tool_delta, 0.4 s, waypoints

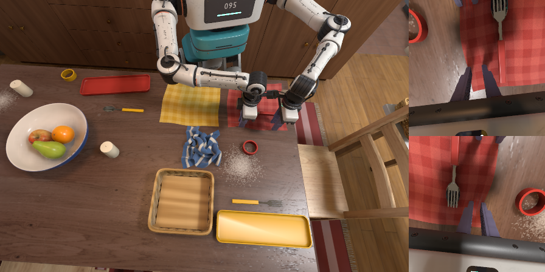R 181 741 419, 0 100 0, -6 0 -100, 17. L 328 741 408, 0 100 -1, 6 1 100, 26. Base. Camera 754, 2 90 43, 100 -2 0

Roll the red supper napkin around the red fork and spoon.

R500497502500500500494 L500503502499501500485 B500500500
